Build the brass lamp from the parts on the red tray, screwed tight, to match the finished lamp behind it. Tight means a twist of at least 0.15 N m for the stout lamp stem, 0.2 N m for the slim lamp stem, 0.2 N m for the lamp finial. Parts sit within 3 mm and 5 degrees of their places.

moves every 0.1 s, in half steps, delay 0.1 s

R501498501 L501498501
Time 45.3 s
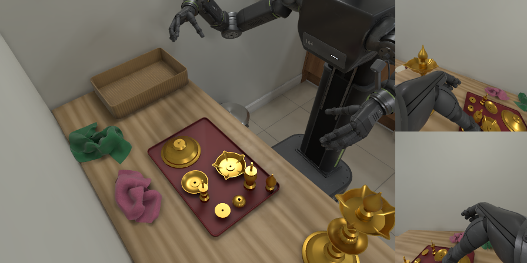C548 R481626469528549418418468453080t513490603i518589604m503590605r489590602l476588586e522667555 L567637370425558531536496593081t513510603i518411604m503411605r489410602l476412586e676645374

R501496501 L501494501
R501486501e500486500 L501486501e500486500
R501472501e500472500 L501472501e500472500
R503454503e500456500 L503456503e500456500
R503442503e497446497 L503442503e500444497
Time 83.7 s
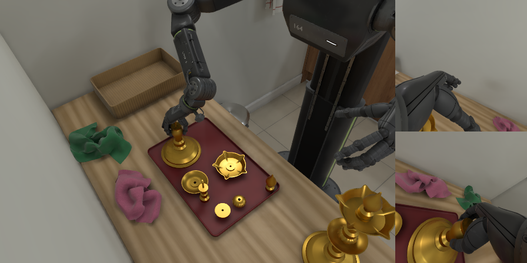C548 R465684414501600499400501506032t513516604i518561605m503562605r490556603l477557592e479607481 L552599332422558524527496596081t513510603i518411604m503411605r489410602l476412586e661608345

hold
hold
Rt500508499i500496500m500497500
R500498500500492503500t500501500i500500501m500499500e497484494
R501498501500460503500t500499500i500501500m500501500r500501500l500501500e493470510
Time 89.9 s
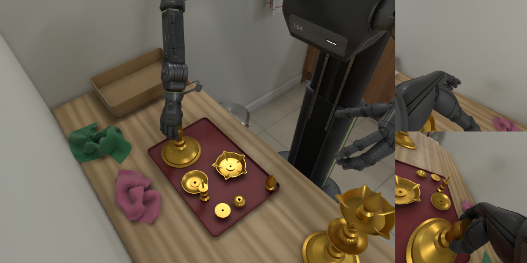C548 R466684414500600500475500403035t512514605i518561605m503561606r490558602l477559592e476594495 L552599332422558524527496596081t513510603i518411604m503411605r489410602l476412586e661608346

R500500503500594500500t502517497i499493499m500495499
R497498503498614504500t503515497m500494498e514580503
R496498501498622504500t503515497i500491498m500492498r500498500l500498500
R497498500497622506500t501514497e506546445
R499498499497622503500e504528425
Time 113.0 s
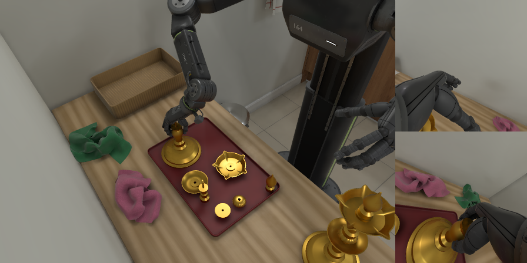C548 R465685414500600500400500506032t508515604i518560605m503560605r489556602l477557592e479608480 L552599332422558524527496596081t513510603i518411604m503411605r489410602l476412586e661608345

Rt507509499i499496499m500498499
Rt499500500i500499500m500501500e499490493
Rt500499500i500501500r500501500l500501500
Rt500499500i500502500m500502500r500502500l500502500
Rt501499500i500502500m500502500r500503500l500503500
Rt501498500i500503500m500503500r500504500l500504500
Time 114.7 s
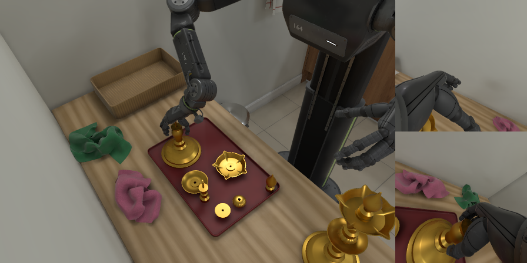C548 R465683413500600499400500506056t512505604i517573605m504573605r489574602l477575592e478604479 L552599332422558524527496596081t513510603i518411604m503411605r489410602l476412586e661608345

R501422504e490416495
R501410504e493404493
R501410504e499400493
R501428504e503416489
R500456503
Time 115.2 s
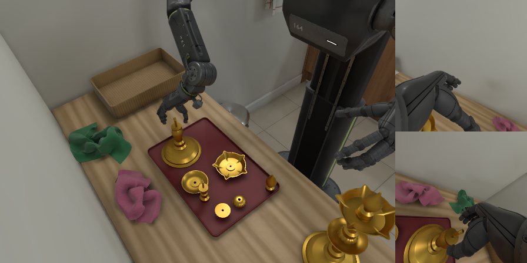C548 R465667414499600499400499506056t512505604i517573605m504574605r489574602l477575592e477585478 L552599332422558524527496596081t513510603i518411604m503411605r489410602l476412586e661608345

hold
hold
hold
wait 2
Rt500499500i499503500m500496499r500499500
Rt500494501i498508501m500481492r500487497l501494501
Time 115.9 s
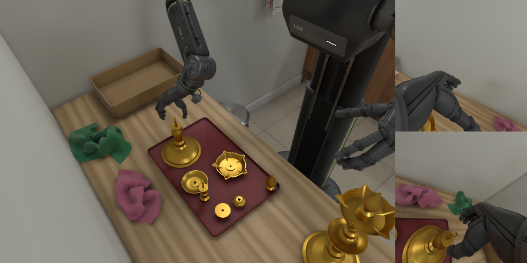C548 R465664413499600500400500506056t512505604i517573605m504573605r489574602l477575592e477582477 L552599332422558524527496596081t513510603i518411604m503411605r489410602l476412586e661608345

Rt500489500i496512499m501469476r501467482l504474498
Rt500487499i496512498m501470466r502464465l506459480
Rm503483468r502476459l504467462
Rm501494484l501487463
Rm500498494l500499480
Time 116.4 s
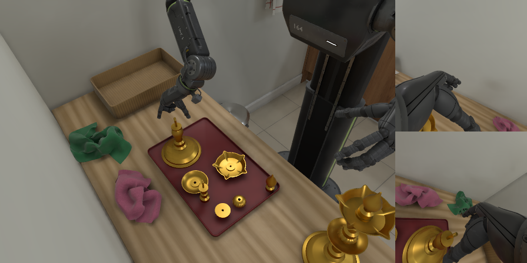C548 R465664413500600500400500506060t512491604i513589604m505537568r491534563l482531564e477582477 L552599332422558524527496596081t513510603i518411604m503411605r489410602l476412586e661608345

Rm500500496r500500496l500501492
R501500499500498500500t500506501i500497501l501500496 L498502504500502500500
R501506477497494500500t501509499i500492501e503498480 L483518508499510496500
R501516452493490501500i500489497e507508461 L464538515495520491500
R509534431489486502500t500506495i500494497e510526444 L447566523492530488500
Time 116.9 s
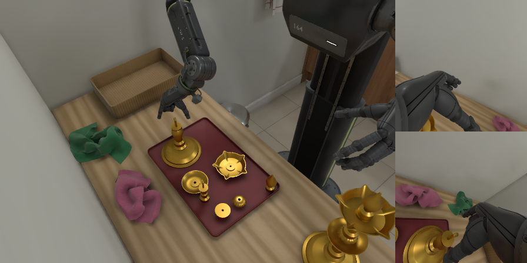C548 R465665411500600499400500504050t513497604i513583605m505537562r491534555l482533550e478583474 L551601333424559526530496595081t513510603i518411604m503411605r489410602l476412586e660605344

R519554421487484504500t500506498i500495499e513542435 L438586534490536487500
R535570423490486504500t500514500i500487501m500500498r500500498l500501499 L438600545490538487500
R547580428493490504500t500503499i500497499m500499500r500501500l500501500 L446606556490538487500e445378462
R556582431498496504500t501509498i501491498m500500499r500500499l500500499 L454608568490538487500e425380461
R560582432503500506500t501514497i502486497m500500497r500500498l500500498 L461606578489536488500
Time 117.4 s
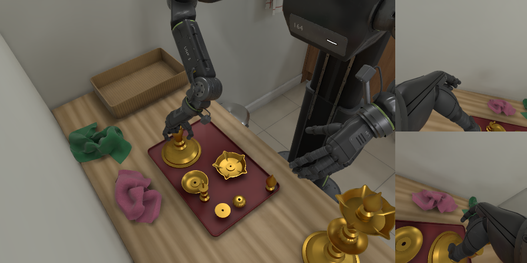C548 R472679394498600493400497495032t513508600i513571602m505536562r491534555l482533550e482594459 L538622342440569541555499584081t513510603i518411604m503411605r489410602l476412586e652584337

R557578430507502504500t500494498i500506497m500500501r500500501l500500501e561570404 L462604585489534488500
R554576429508504506500t499494501i499506500m500500501r500500501l500500501e572572404 L464602587490532490500
R544570436507504504500t500495496i499504495m500500502r500500502 L467594581492530491500e388488468
R533560450504502504500t500504492i500496491m500500501 L473580567492526494500e399496477
R519540471t500499494i500502494 L482552548494518497500e427496487
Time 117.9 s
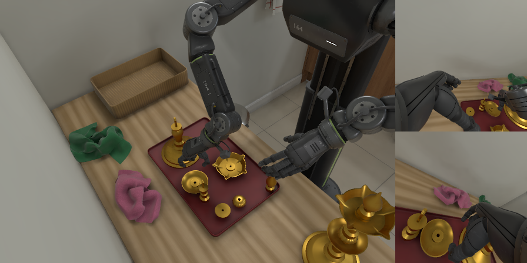C548 R481694381495600499400495497030t513509598i513568598m505537562r491534555l482533550e495608442 L531641356454575547570499571081t513510603i518411604m503411605r489410602l476412586e631577330

Rt498492502i500510504 L491526528
Ri499508506 L498508513
R503500503t499495503i500505504
Rt501498502i500501501
Rt501499501
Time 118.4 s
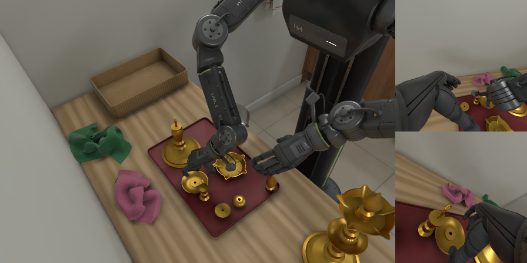C548 R483698378494600499400494497040t512503598i513577599m505536562r491534555l482533550e498610440 L530647360457577548575500567081t513510603i518411604m503411605r489410602l476412586e626577330

Ri505494504m500498504r500498504l501499504
Ri505502502m499502508r500502508l501501507
Ri505515498m499503509r499502508l499501507
Ri503515498m499504509r499503509l498502507
Ri502514497m500505509r499504508l498503507
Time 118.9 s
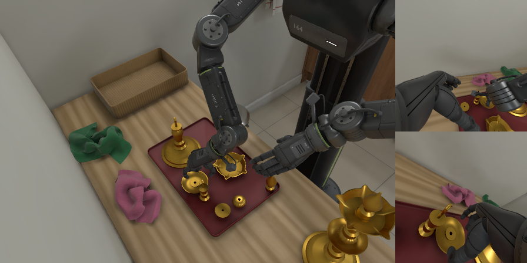C548 R483698378494600499400494497046t513502599i518584601m504538571r491535563l482533557e498610440 L530647360457577548574500567081t513510603i518411604m503411605r489410602l476412586e626577330

Ri501509498m500506509r499505508l499504507
Ri500508498m500507508r500506508l500504507
Ri500506499m500508508r500506508l500505507
Ri500505499m500509508r500507508l500506506
Ri500505498m500510507r500508507l500507506
